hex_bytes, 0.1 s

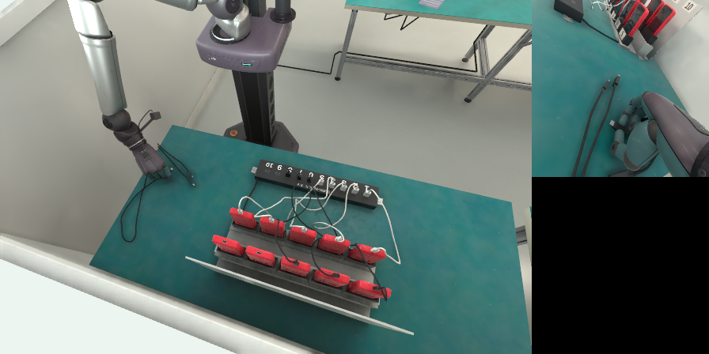R -397 758 410, 6 100 -5, 62 -8 -78, 2, tips 18 34 106, 18 57 108, 6 44 68, -10 40 60, -21 39 55. Base. Camera 754, -5 89 45, 100 6 0

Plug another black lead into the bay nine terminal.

800800800800800800FFF800800800800800800800800800800800800800800800800800800
